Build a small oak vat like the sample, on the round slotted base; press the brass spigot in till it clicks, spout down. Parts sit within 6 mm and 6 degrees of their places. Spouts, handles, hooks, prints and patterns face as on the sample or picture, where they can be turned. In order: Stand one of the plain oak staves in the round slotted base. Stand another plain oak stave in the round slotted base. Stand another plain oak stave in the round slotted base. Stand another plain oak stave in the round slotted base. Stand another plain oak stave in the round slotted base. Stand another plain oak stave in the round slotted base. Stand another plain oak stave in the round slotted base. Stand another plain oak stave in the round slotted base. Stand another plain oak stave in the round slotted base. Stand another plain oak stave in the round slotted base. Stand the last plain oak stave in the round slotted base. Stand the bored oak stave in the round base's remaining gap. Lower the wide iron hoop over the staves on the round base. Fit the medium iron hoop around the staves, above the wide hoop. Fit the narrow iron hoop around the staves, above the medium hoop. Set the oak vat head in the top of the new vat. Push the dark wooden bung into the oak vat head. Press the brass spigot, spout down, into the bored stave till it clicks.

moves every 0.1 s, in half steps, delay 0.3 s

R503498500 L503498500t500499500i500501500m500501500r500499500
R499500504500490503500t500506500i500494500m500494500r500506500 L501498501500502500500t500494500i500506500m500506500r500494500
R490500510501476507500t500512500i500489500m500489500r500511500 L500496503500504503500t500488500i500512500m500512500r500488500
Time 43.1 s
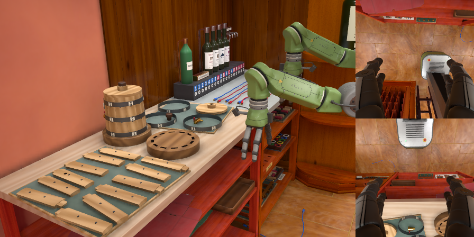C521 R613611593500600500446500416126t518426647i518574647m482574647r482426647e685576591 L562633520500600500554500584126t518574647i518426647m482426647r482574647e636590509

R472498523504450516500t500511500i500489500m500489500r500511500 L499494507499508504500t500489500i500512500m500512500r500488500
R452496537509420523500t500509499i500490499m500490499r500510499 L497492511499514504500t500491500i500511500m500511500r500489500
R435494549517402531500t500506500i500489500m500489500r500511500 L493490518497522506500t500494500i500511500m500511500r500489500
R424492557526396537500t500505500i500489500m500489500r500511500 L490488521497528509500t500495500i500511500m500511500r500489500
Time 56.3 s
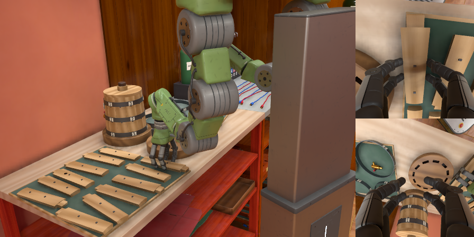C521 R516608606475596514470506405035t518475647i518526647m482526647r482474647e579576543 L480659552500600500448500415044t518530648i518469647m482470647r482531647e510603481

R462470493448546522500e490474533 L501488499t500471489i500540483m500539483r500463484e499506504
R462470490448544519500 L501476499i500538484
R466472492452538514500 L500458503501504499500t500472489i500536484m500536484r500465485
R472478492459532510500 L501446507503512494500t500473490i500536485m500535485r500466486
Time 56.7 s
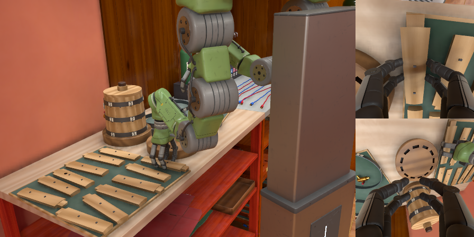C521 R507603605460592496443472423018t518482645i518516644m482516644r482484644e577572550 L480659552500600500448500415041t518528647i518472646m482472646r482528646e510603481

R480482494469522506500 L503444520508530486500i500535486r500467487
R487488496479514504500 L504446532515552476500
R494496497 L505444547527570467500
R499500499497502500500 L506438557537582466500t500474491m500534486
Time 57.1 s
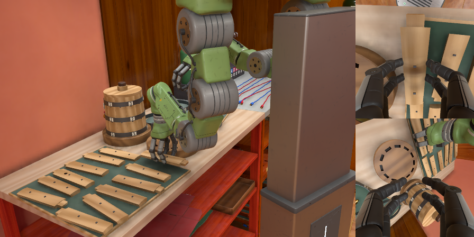C521 R500597603448583479430444455030t518477646i518523646m482523646r482477646e575567555 L480652553501600501444502417040t518528646i518472646m482473646r482528646e509602482

L506434559546584467500
L507434561552584470500
L509436559558580473500t500475491i500534486r500468487
L509436559563576476500
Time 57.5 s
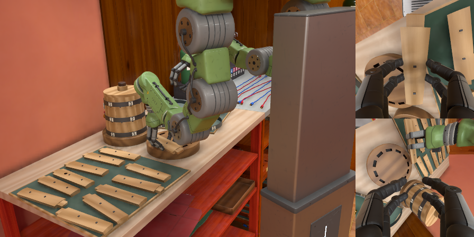C521 R498596603445579474428439466030t518477646i518523646m482523646r482477646e574565557 L482640563524596512417527452040t518528646i518472646m482473646r482528646e503598489

L507438558569568478500
L507440555571560483500
L506452542559544488500
L507468527541528493500
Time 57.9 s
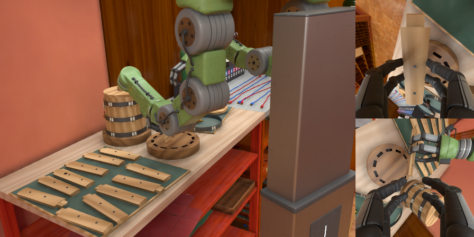C521 R498596603445580474428439466030t518477646i518523646m482523646r482477646e574565557 L484627576553581525415550519040t519528646i518472646m482473646r482528646e494594498

L504484513521514496500
hold
hold
hold
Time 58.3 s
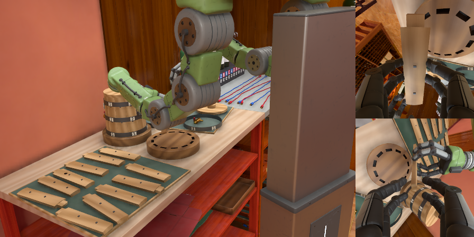C521 R498596603445580474428439466030t518477646i518523646m482523646r482477646e574565557 L486617585570563534434540564040t519528646i518472646m482473646r482528646e488591504

R494506497500498503500t500501500i500499500m500499500r500501500
R487516496500496503500t500504500i500496500m500496500r500504500
R482524493
R482526490500498500500t500504500i500496500m500496500r500504500
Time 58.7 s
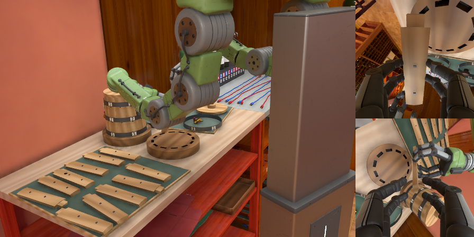C521 R498596603445580474428439465030t518477646i518523646m482523646r482477646e574565557 L486616586571561534436538566040t519528646i518472646m482473646r482528646e487591504

R486518492t500504500i500496500m500496500r500504500
R493510493t500504500i500496500m500496500r500504500
Rt500504500i500496500m500496500r500504500
Rt500504500i500496500m500496500r500504500
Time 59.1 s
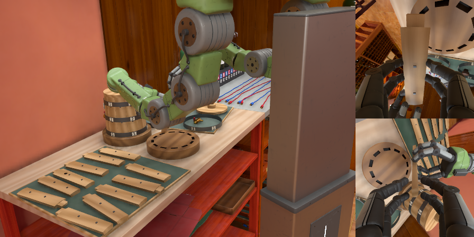C521 R494600602445579473430439464023t518481646i518519646m482519646r482481646e573567557 L486616586571561534436538566040t519528646i518472646m482473646r482528646e487591504

Rt500504500i500496500m500496500r500504500
Rt500504500i500496500m500496500r500504500
Rt500502500i500501500m500496500r500501500
Rt500503499i500494498m500495498r500505498
